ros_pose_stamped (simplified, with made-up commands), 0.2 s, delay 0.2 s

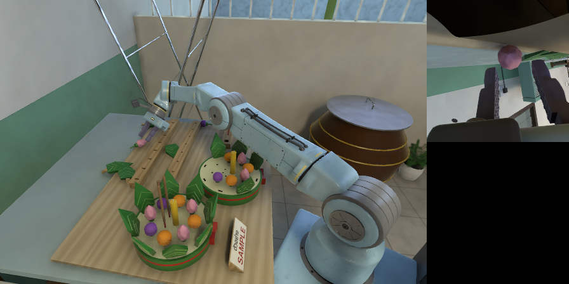R 785 -44 49, 12 73 -67, -99 16 -1, 35. Base. Camera 121 448 547, 47 -68 -56, -82 -57 1
pose: {position: {x: 0.7847, y: -0.0440, z: 0.0486}, orientation: {x: -0.595, y: 0.693, z: 0.261, w: 0.313}}
gripper: {position: 0.0348}
base: {forward: 0.0000, left: 0.0000, turn_left: 0.000}

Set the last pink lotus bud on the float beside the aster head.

pose: {position: {x: 0.7890, y: -0.0199, z: 0.0270}, orientation: {x: -0.594, y: 0.688, z: 0.271, w: 0.316}}
base: {forward: 0.0000, left: -0.0001, turn_left: 0.000}
